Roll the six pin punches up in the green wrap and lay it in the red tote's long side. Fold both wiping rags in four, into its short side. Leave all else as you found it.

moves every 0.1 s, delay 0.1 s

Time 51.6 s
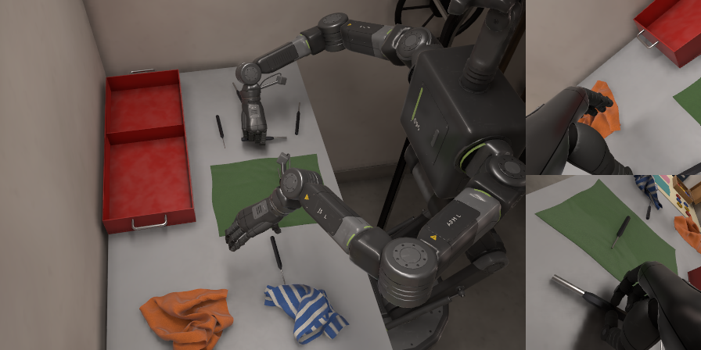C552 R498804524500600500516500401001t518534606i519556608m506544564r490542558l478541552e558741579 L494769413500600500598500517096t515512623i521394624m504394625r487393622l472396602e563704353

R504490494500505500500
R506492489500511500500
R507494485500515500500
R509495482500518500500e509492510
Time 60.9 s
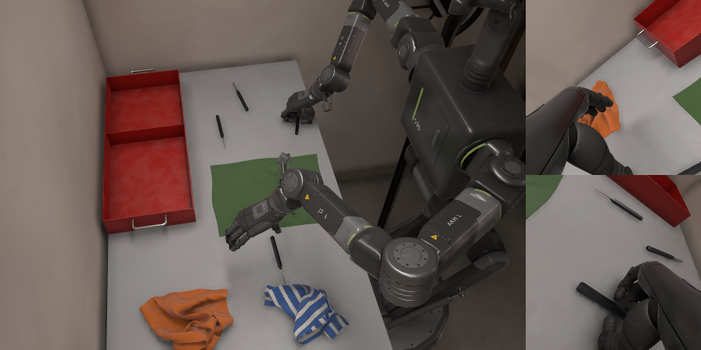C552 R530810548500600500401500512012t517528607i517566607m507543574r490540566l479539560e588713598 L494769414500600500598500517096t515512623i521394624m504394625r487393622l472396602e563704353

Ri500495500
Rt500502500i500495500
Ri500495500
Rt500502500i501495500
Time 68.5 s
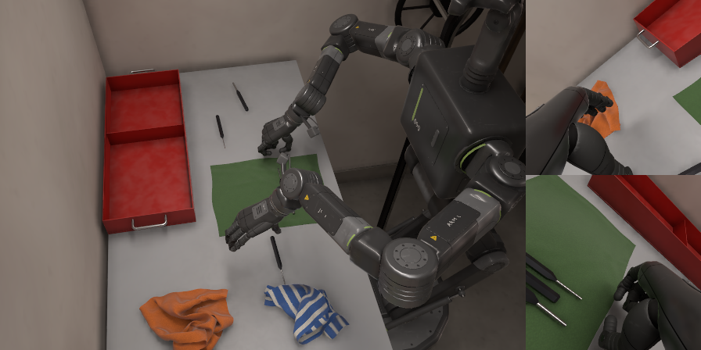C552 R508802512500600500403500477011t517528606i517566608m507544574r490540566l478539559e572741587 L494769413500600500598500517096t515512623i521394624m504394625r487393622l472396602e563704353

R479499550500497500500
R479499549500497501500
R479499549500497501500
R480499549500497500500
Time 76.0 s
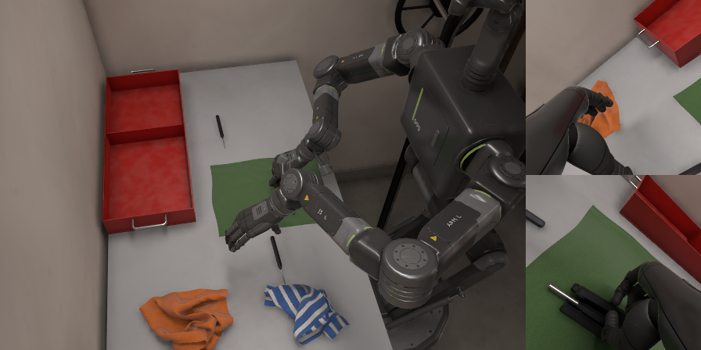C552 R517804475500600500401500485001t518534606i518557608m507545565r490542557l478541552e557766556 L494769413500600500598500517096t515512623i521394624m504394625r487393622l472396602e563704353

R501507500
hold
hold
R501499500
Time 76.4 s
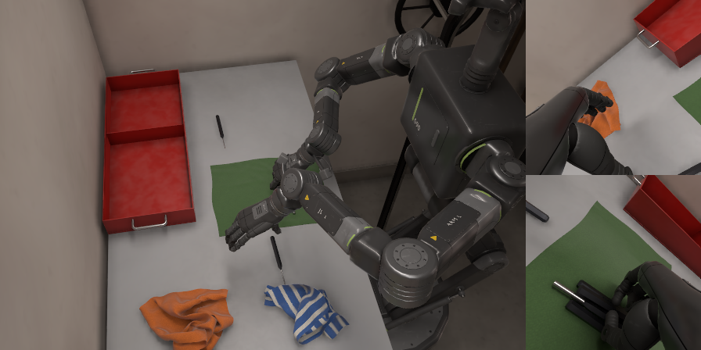C552 R517807475500600500401500485001t518534606i518557608m507545565r490542557l478541552e557767556 L494769413500600500598500517096t515512623i521394624m504394625r487393622l472396602e563704353

hold
hold
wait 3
R501498501
hold
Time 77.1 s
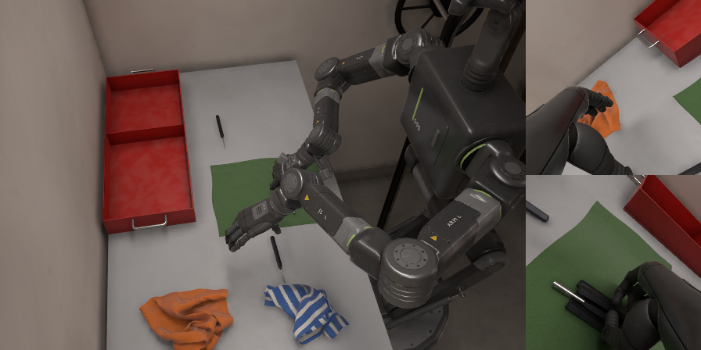C552 R517807475500600500401500485001t518534606i518557608m507545565r490542557l478541552e557767557 L494769413500600500598500517096t515512623i521394624m504394625r487393622l472396602e563704353

hold
R501499500
hold
Rt500501499i500499499
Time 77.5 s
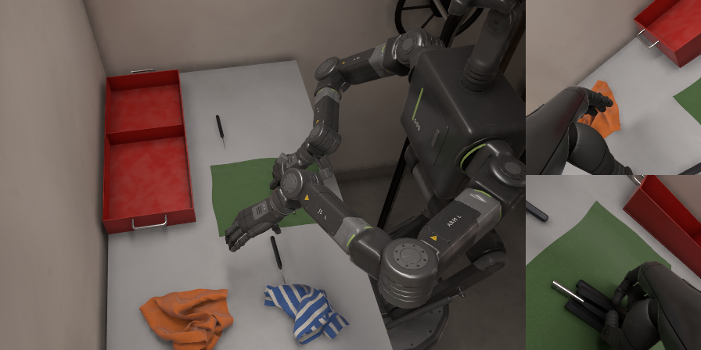C552 R517807475500600500401500485001t518534606i518557608m507545565r490542557l478541552e557766557 L494769413500600500598500517096t515512623i521394624m504394625r487393622l472396602e563704353

Rt500499500i500501500
hold
R501499500t500498500i500502500
Rt500497500i500503500
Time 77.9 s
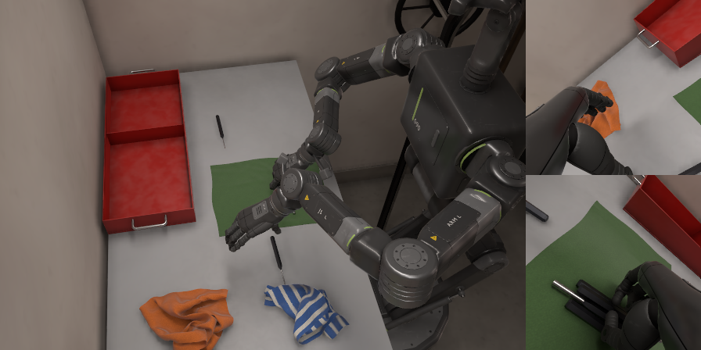C552 R517807475500600500401500485003t518533606i518558608m507545565r490542557l478541552e557767557 L494769413500600500598500517096t515512623i521394624m504394625r487393622l472396602e563704353

Rt500494501i499508500m500499505r500500502l500499502
Rt500496500m500499507r500497504l500498505
Rm499499507r500499506
Rm499500505l500500503
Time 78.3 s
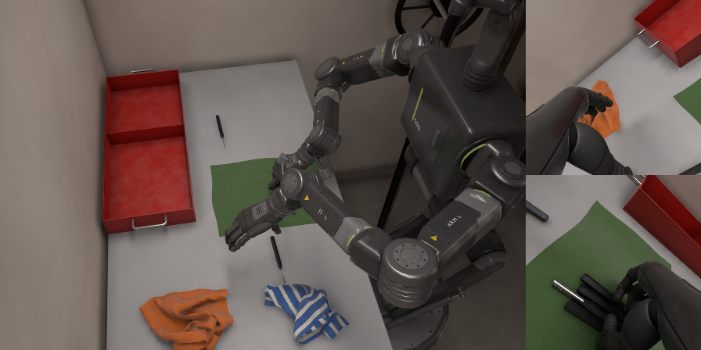C552 R517807475500600500401500485011t517528606i518565608m507544570r490540560l478539555e557767557 L494769413500600500598500517096t515512623i521394624m504394625r487393622l472396602e563704353

Rr500501503l500501503
Rr500500502l501500502
Rr500500502
Rm500500501l501500501
Rr500500501l500500501
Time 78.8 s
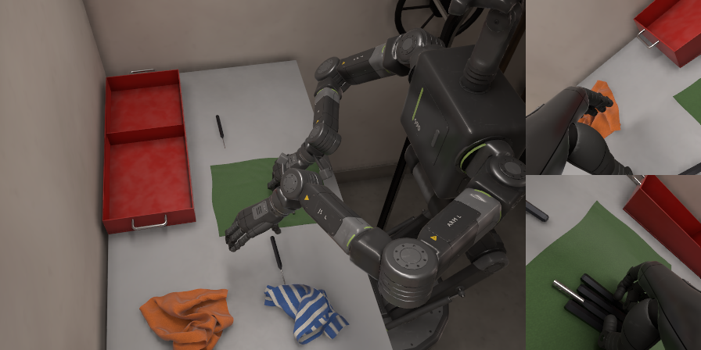C552 R517807475500600500401500485011t518528606i517566608m506543574r490541566l479539559e557767557 L494769413500600500598500517096t515512623i521394624m504394625r487393622l472396602e563704353

hold
R501496500
R501488500
R496482506
R486484518
R476491531
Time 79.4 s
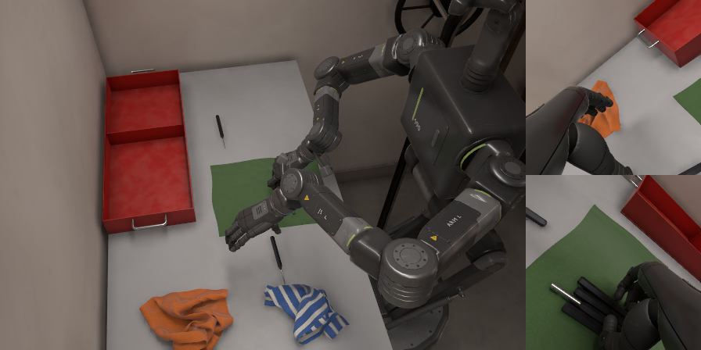C552 R516803476500600500401500485011t518528606i517566608m506543574r490541566l478539560e556764559 L494769413500600500598500517096t515512623i521394624m504394625r487393622l472396602e563704353

R469496540500499500500e504475533
R467499543e506473533
R466499544500499500500
R466499543500499500500
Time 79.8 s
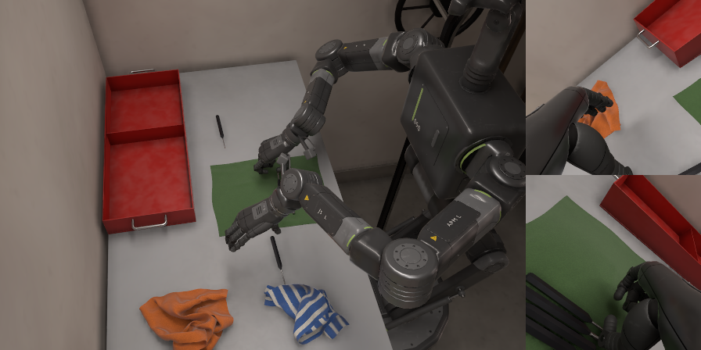C552 R504802492500600500401500484011t518528606i517566608m506543574r490541566l478539560e559754571 L494769413500600500598500517096t515512623i521394624m504394625r487393622l472396602e563704353

R466500543
R467500542500498501500
R467500542
R467499542
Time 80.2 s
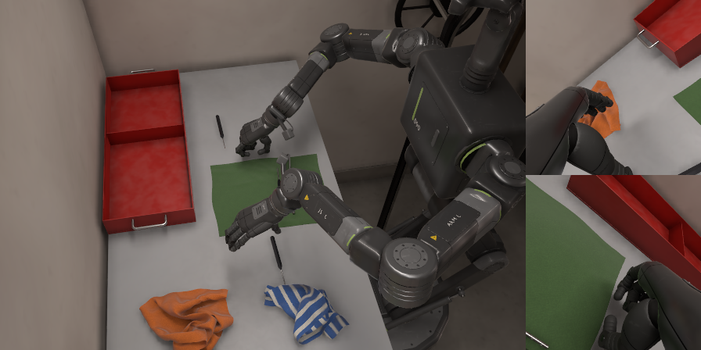C552 R490802510500600500402500481011t518528606i517566608m506543574r490541566l478539560e562747579 L494769413500600500598500517096t515512623i521394624m504394625r487393622l472396602e563704353

R466499543500499500500
R466499542
R467499541500499501500
R468500541500499501500
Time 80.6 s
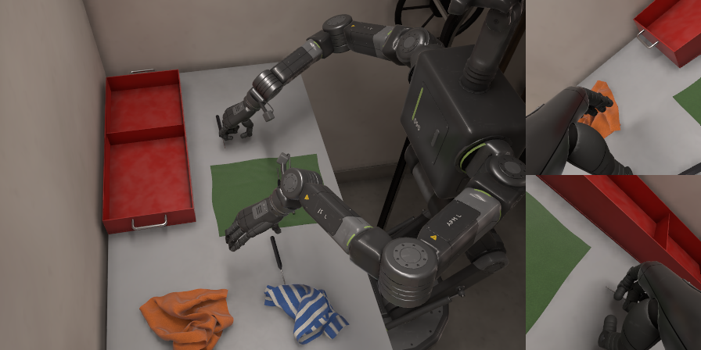C552 R476802528501600500402501480011t518528606i517566608m506543574r490541566l478539560e562743581 L494769414500600500598500517096t515512623i521394624m504394625r487393622l472396602e563704353

R470503539e492494497
R475506531500499500500
R486510517
R496513506
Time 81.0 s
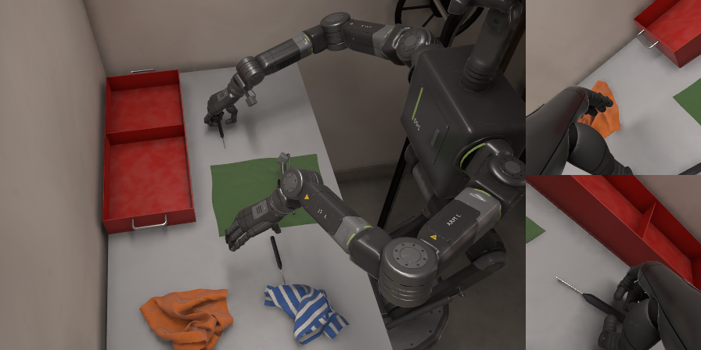C552 R465804543501600500402501479011t518528606i517566608m506543574r490541566l478539560e559742579 L494769414500600500598500517096t515512623i521394624m504394625r487393622l472396602e563704353

R501511499
R502509499
R502507499
R501506500
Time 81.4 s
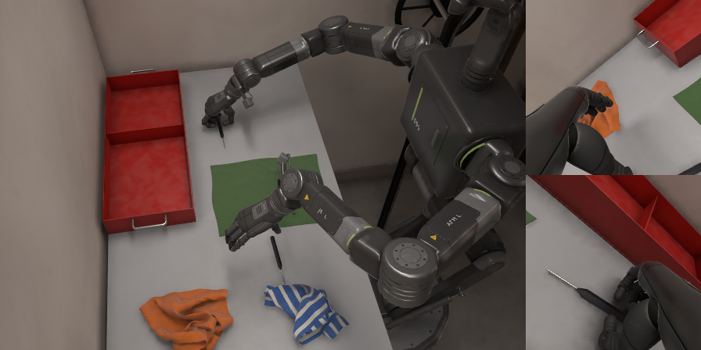C552 R465809543500600500402500479011t518528606i517566608m506543574r490541566l478539560e559743578 L494769413500600500598500517096t515512623i521394624m504394625r487393622l472396602e563704353

hold
R501500499
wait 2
Rt500504500i500496501
Rt500505500
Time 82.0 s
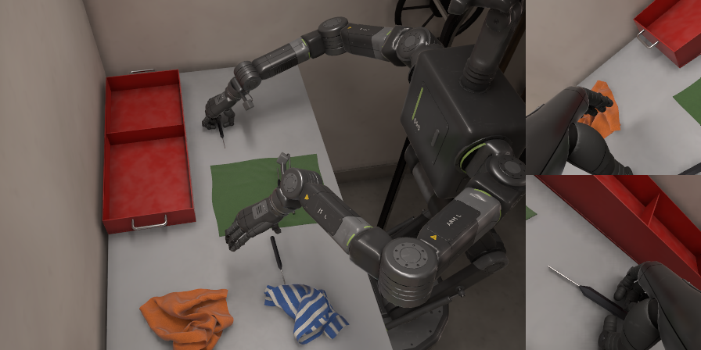C552 R464810543500600500402500479011t518529606i518565607m506543574r490541566l478539560e559744578 L494769413500600500598500517096t515512623i521394624m504394625r487393622l472396602e563704353

hold
Ri501495500
hold
Rt500501500i501495500
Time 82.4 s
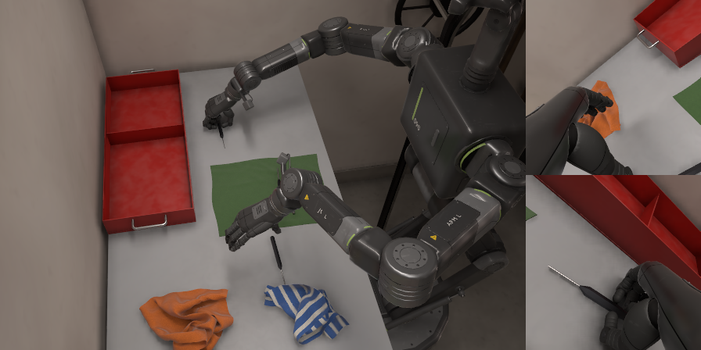C552 R464810543500600500402500479004t518533606i518560607m506543574r490541566l478539560e559744578 L494769413500600500598500517096t515512623i521394624m504394625r487393622l472396602e563704353

Rt500497500i500496500
Rt500498500i499500500
Rt500502499i500499499m500500499r500500499l501500499
Ri500498499m500500497r500500497l501500497
Rt500504499
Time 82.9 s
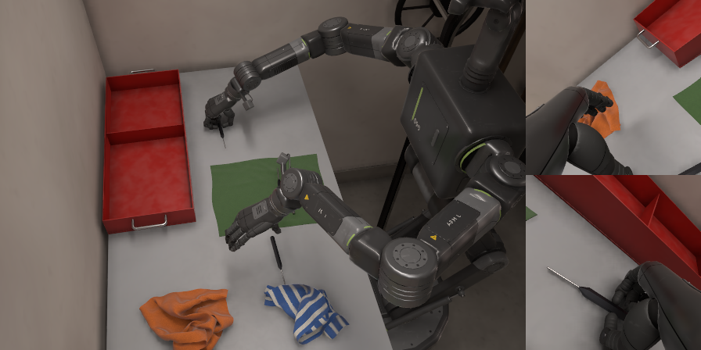C552 R464810543500600500402500479003t518532606i518558607m506544574r490541565l479539559e559744578 L494769413500600500598500517096t515512623i521394624m504394625r487393622l472396602e563704353

Ri500497499m500500497r500500497
Rt500503499m500500497r500500497l500500498
Ri500497499m500500497l500500498
Rm500500497r500500497l500501498
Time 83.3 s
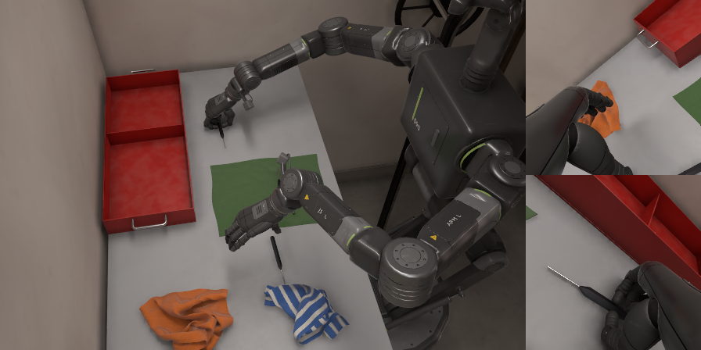C552 R465810543500600500402500479002t517534606i518558607m506544569r490540561l479539556e559744578 L494769413500600500598500517096t515512623i521394624m504394625r487393622l472396602e563704353

Rm500500497l501501498
R501496499m500500497r500501498l500501498
R501493499
R501489499i501496499m500501498r500501498l500501499
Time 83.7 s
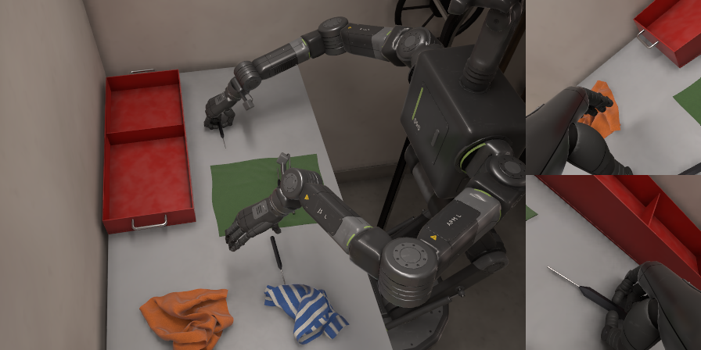C552 R465810543500600500402500479001t517534606i519557607m506544566r490541559l479540553e559744578 L494769414500600500598500517096t515512623i521394624m504394625r487393622l472396602e563704353

R501488500t501503499r500501499l500501499
R501487500
R502488499t500504499i500496499
R505488495i500496498
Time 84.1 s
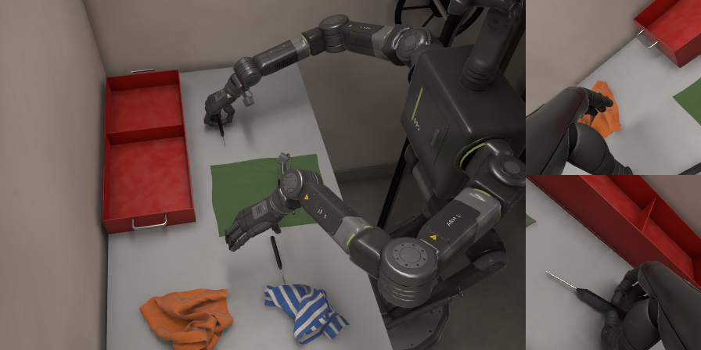C552 R465806543500600500402500479001t518534606i519557608m506545564r490542558l478541552e559742579 L494769414500600500598500517096t515512623i521394624m504394625r487393622l472396602e563704353

R510488489
R519490481
R526493475500501500500
R530495471500502500500
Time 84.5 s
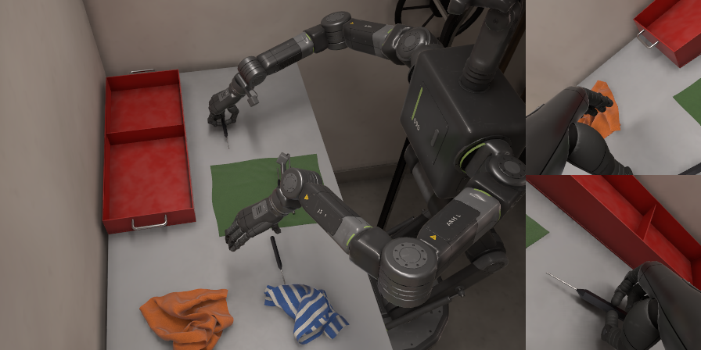C552 R471802537500600500402500479001t518534607i518557608m506545564r490542558l478541552e562741581 L494769413500600500598500517096t515512623i521394624m504394625r487393622l472396602e563704353

R531495469
R531495469500501500500
R531495470500501500500
R531495469
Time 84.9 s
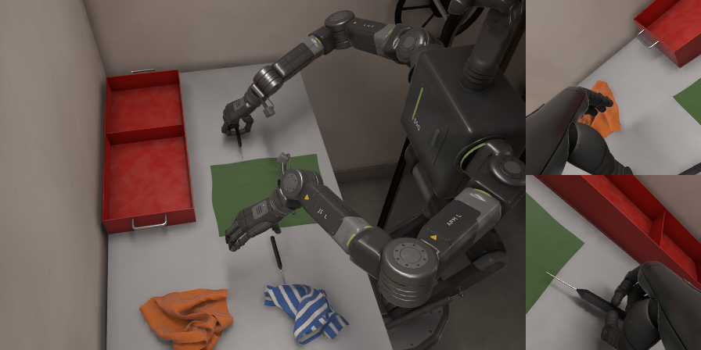C552 R483801524500600500402500481001t518534607i518557608m506545564r490542558l478541552e564742583 L494769413500600500598500517096t515512623i521394624m504394625r487393622l472396602e563704353

R531496470500501500500
R530496469e498506496
R531496469500501499500
R529496471500501499500
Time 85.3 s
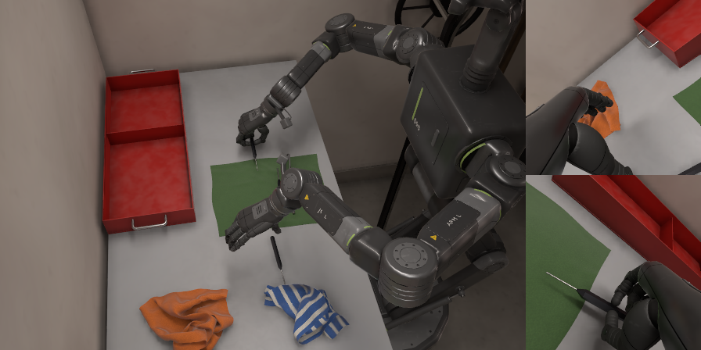C552 R495800512500600500402500483001t518534607i518557608m506545564r490542558l478541552e564745581 L494769413500600500598500517096t515512623i521394624m504394625r487393622l472396602e563704353

R528499473500502500500
R527501476
R527502476500501500500
R526502476500501499500
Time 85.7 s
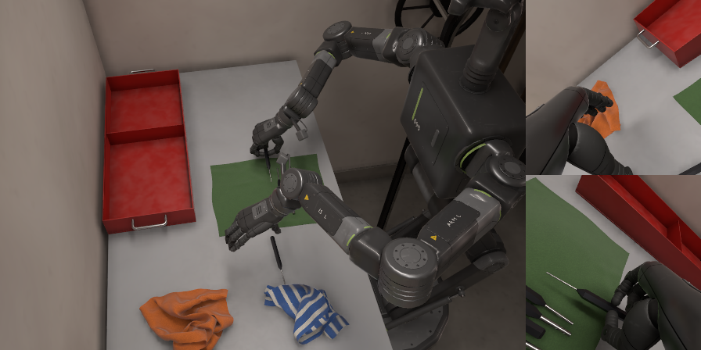C552 R505800502500600500401500485001t518534607i518557608m506545564r490542558l478541552e563750578 L494769413500600500598500517096t515512623i521394624m504394625r487393622l472396602e563704353

R525502476
R525501476500501500500
R525502477
R526502477500501500500e496516482
